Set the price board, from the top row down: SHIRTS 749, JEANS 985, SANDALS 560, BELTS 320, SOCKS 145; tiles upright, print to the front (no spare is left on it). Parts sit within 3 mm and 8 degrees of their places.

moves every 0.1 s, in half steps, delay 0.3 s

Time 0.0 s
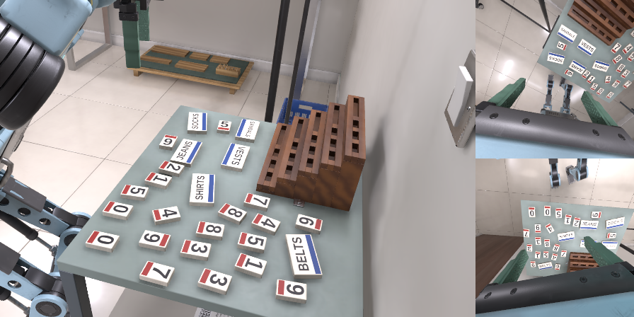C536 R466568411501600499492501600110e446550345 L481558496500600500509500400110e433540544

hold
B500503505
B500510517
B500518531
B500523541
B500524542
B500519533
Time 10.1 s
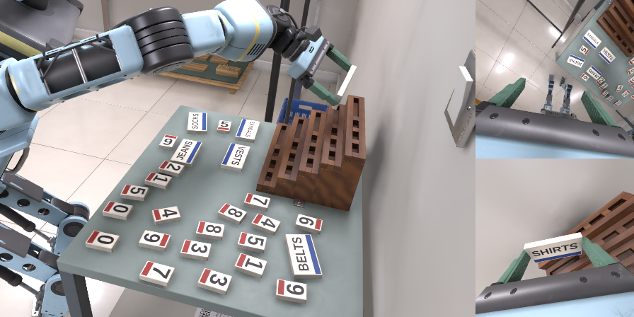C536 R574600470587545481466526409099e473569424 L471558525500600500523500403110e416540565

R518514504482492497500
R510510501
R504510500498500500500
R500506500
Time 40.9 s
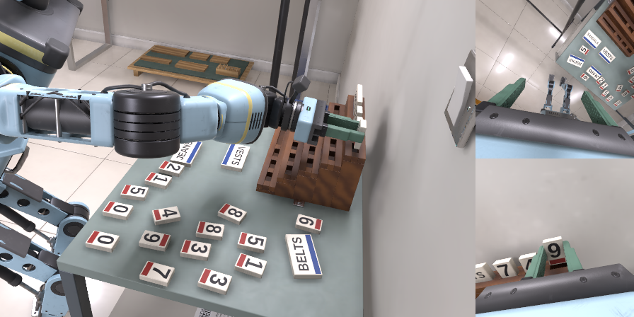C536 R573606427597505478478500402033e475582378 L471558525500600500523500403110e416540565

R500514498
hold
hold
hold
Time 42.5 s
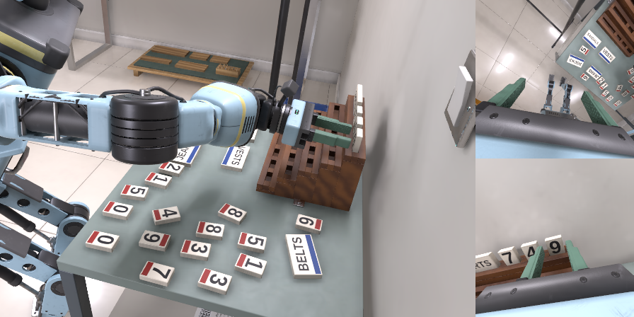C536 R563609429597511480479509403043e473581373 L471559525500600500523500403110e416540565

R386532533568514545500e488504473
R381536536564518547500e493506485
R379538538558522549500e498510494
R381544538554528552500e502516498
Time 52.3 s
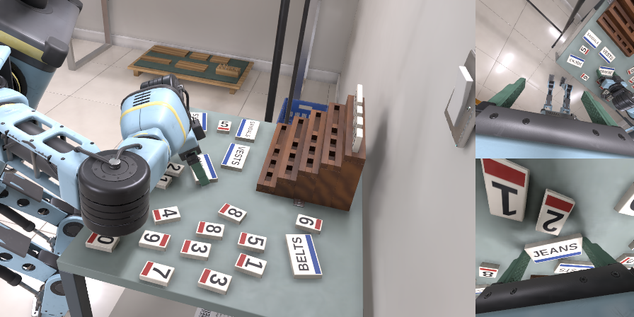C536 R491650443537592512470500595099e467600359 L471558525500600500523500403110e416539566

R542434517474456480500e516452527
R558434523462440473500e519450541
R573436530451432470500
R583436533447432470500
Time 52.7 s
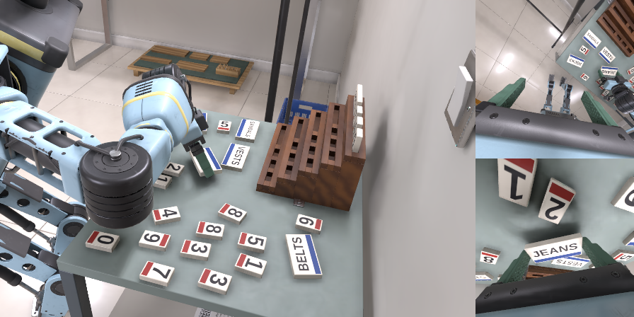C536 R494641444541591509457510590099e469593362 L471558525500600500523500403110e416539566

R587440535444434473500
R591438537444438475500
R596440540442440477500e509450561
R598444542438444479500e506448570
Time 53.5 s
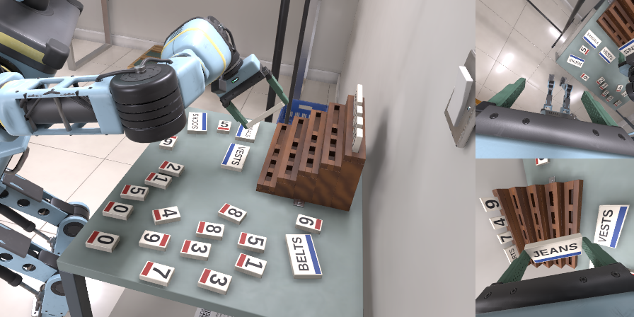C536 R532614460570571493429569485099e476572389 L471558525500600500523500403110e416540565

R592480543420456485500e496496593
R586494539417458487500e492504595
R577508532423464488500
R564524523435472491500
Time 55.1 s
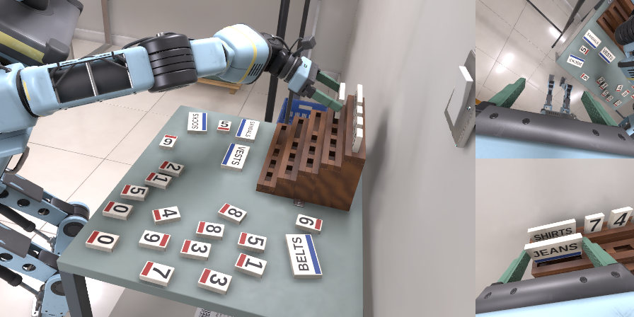C536 R572612476590538479478499402099e475579427 L471558525500600500523500403110e416540565

R500518498
R500520500
R500520500
R500518500
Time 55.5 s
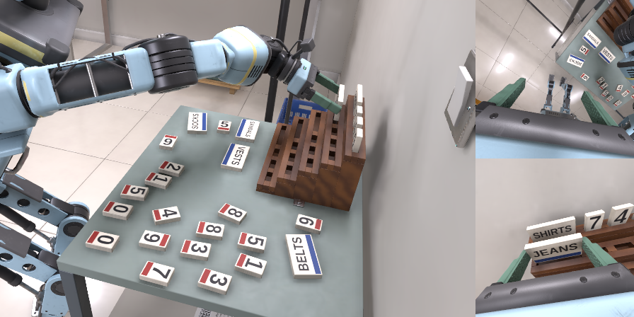C536 R572615476590538480478500402099e475580427 L471558525500600500523500403110e416540565

R500512500
hold
hold
hold
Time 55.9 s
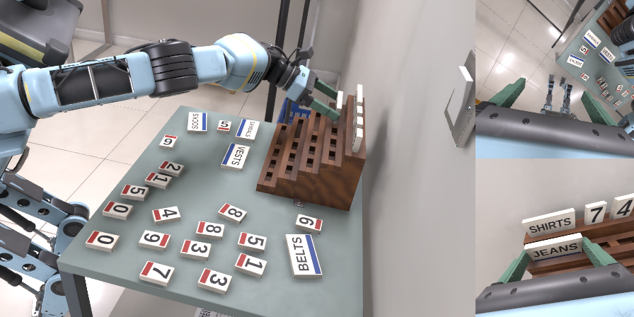C536 R572618476590538480478500402099e476582427 L471558525500600500523500403110e416540565

R500502500500500502510
hold
hold
hold
R494496500
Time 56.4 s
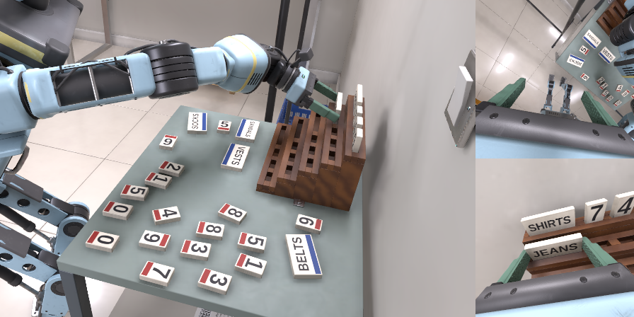C536 R572619476590538480478500402103e476582427 L471558525500600500523500403110e416540565

R484492503
R470482504502502500500
R452472506506504500500e497458484
R445472489524518504500
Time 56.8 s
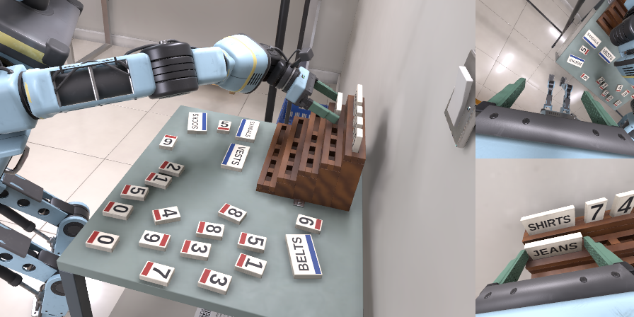C536 R571619476590539480478500402109e476582426 L471558525500600500523500403110e416540565

R448478456551538508500
R454486430567552509500
R461494413571560508500
R468502406571566506500e506496425
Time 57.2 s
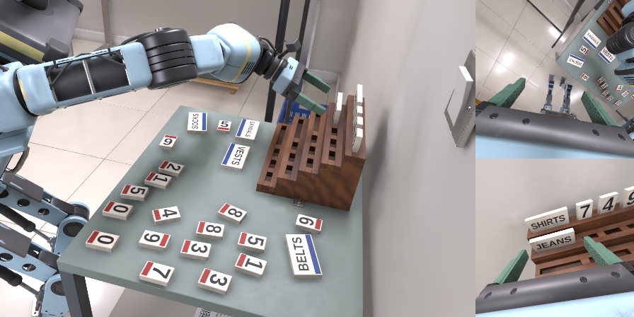C536 R562614476588541478472508404109e475575422 L471558525500600500523500403110e416540565

R472510408569568504500e504502429
R472512408564570503500e502510426
R472514406562570501500e500512422
R474514410560572499500
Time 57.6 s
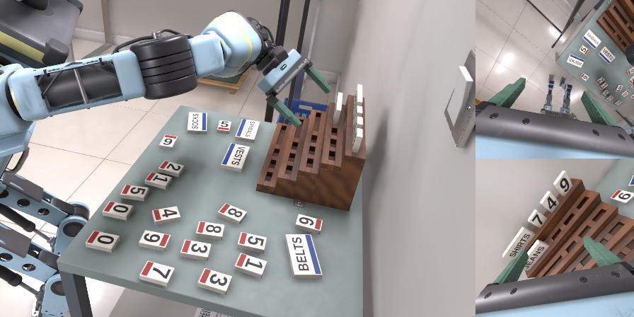C536 R553612458574559469436548440109e477572406 L471558525500600500523500403110e416540565

R477514414558574499500
R481514419558574499500
R485508421558574499500
R487508421556576499500e480518429
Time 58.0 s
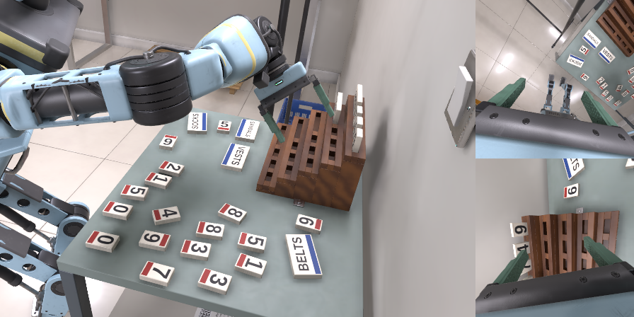C536 R547615438557575467422562508109e476575389 L471558525500600500523500403110e416540565

R494506424556576497500e476514432
R504516427552576496500
R516532428546578492500
R523546442537574491500
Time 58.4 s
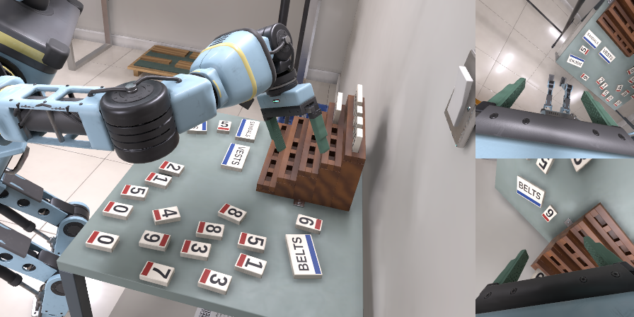C536 R543617420540588476446544572109e473580373 L471558525500600500523500403110e416540565

R525556466531566489500
R523552486523552490500
R516536499513532493500
R508518501508516495500
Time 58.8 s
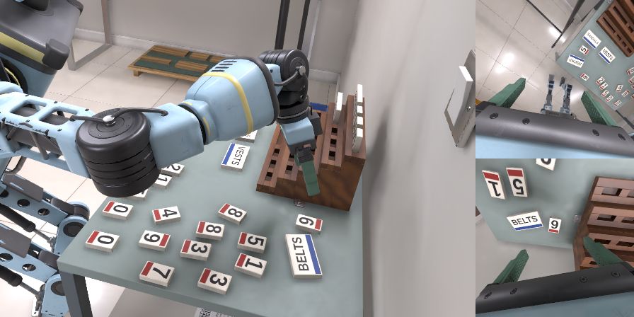C536 R547625404535593487506511599109e469588361 L471558525500600500523500403110e416540565

R504510502
R500506500500502500500
hold
hold
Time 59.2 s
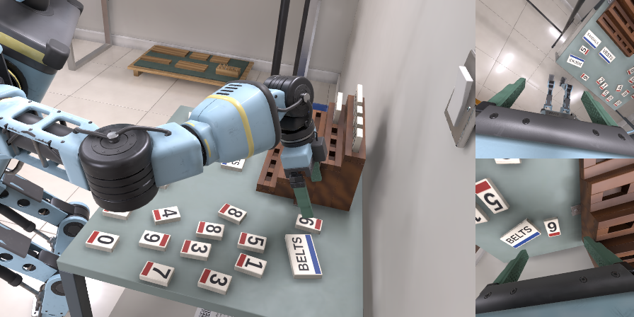C536 R550632404537592489528500596109e469591361 L471558525500600500523500403110e416540565

hold
R500504500500498500460
R500510498500498500460e498494496
R500516498500498500460e498498496
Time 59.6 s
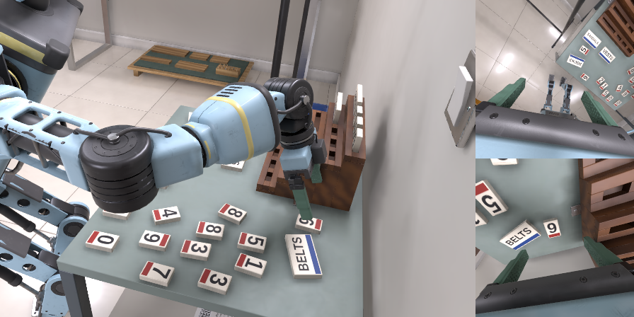C536 R550633404537592488529501596109e469591361 L471558525500600500523500403110e416540565

R500520498500498502460
R498530498500498502470
R500534500
R500536500
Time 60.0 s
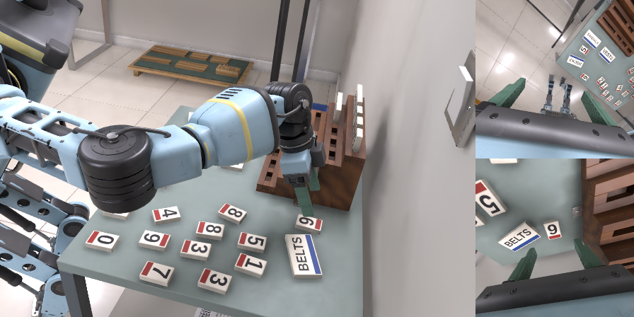C536 R549635404537592489527501596066e469591361 L471558525500600500523500403110e416540565

R500538498
R500536498
R498534500
R500526500
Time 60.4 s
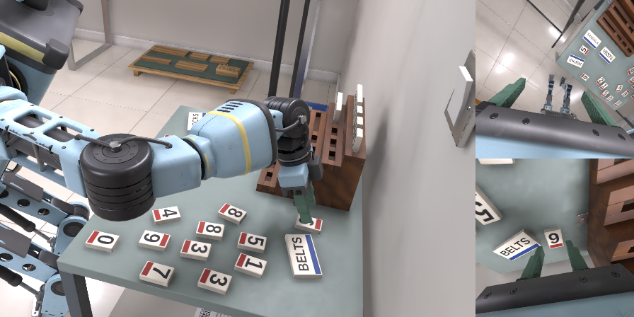C536 R549643403536593489527501596043e469594361 L471558525500600500523500403110e416540565

R500516500
R500506500
hold
hold
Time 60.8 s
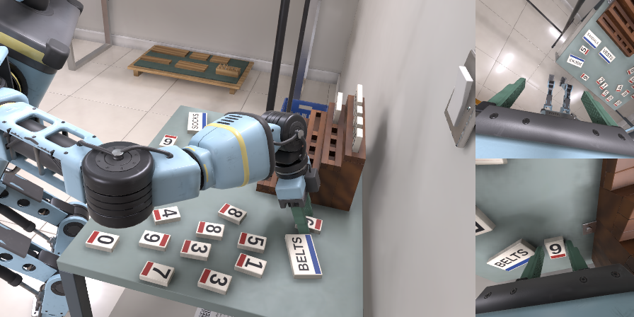C536 R549650403536593489527501596043e468597360 L471558525500600500523500403110e416540565

R500500500500500500460
R500500500500500500460
R500500500500500500460
R500500500500500500490
R500498500500500500490
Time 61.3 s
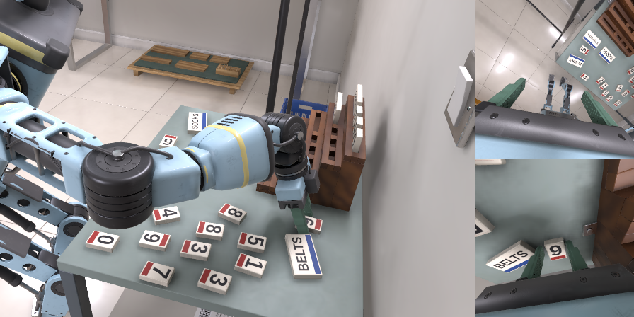C536 R549650403536593489527501596035e468598360 L471558525500600500523500403110e416540565

R500486500500500500490
R500470500
R500442502498496500500
R500414506494488499500e500460502
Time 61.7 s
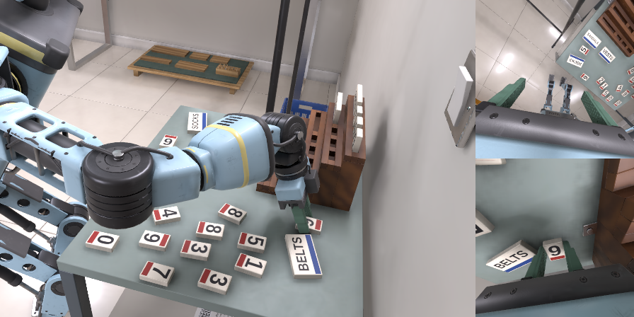C536 R549650403536593489527501596033e468598360 L471558525500600500523500403110e416540565

R499392516486468495500e500450504
R498382526473448492500e501446510
R499388536463432491500
R501402542453420490500
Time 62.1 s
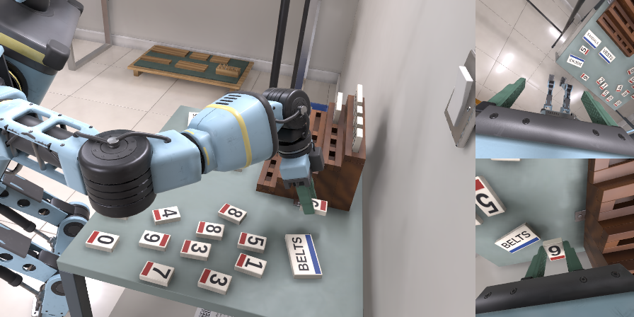C536 R549631405540591489515506599033e469590361 L471559525500600500523500403110e417540565

R504422546447418490500
R508428551443418491500e504458528
R511438557437420491500e507460536
R513446561435422489500e509462541
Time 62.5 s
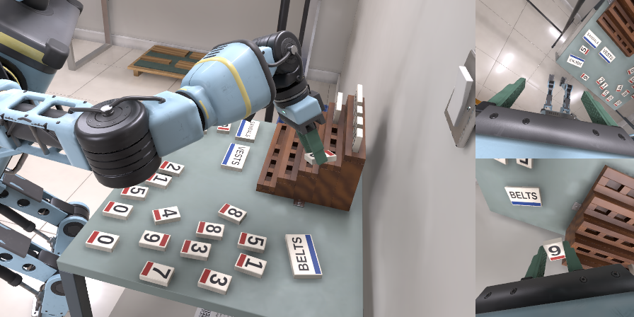C536 R549611412551585486468534589033e469582363 L471558525500600500523500403110e416540565

R518456567431426492500e508466546
R520468569429430492500e510472551
R522478570423430492500e510478553
R522488568421434492500e508480553
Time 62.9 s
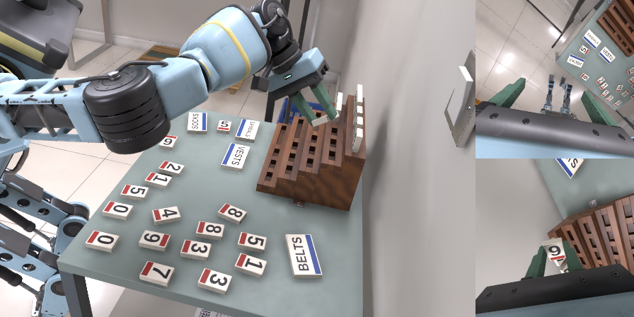C536 R552598425566573483433567531033e471573371 L471558525500600500523500403110e416540565

R522504566419440493500e509484557
R525514562415444495500e507488558
R527528556413446495500e509498555
R526542548415452495500e508506551
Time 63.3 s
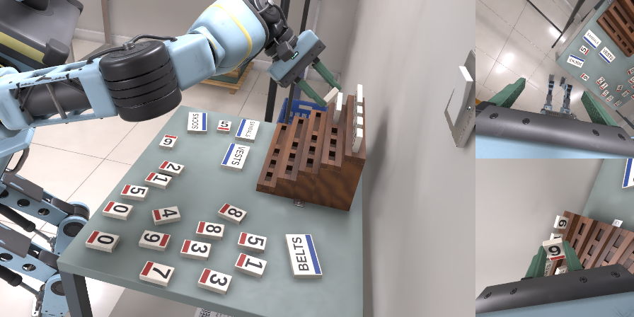C536 R557594441579559481440566455033e473567383 L471558525500600500523500403110e416540565

R529556536425462496500e510516549
R530560524442474497500e509524541
R523552510468486499500e508524525
R514536503488494499500
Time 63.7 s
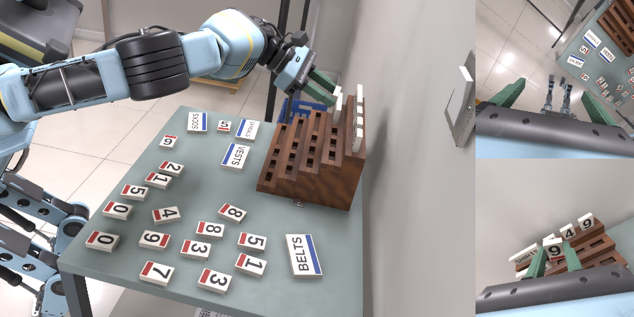C536 R563602452588543480469520407033e475567396 L471558525500600500523500403110e416540565

R506518500
R502508498
R500502500
hold
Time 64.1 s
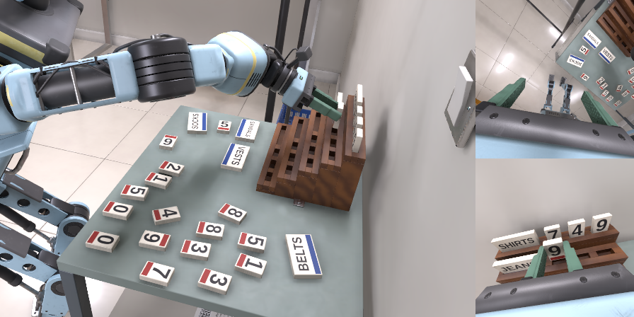C536 R567612455590537479478499402033e477571402 L471558525500600500523500403110e416540565

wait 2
R498504498
R498508498
R500512500
R500514500
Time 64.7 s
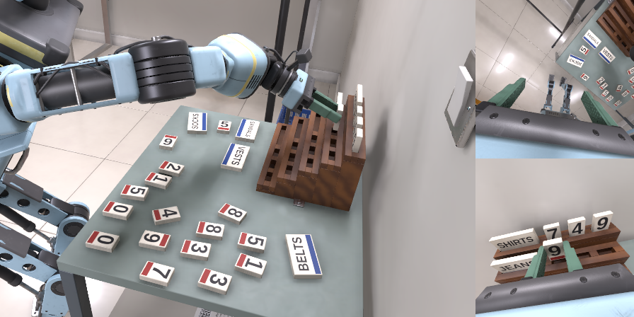C536 R567612455590538479478500402033e477572402 L471558525500600500523500403110e416540565

R500518500
R500522500
R500518500
R500512500
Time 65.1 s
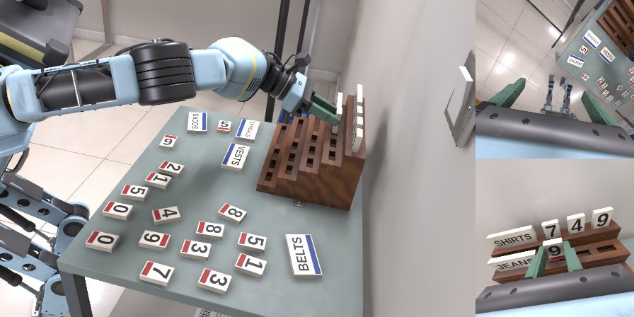C536 R567614454590538479478500402033e477573402 L471558525500600500523500403110e416540565

R500506500
hold
hold
hold
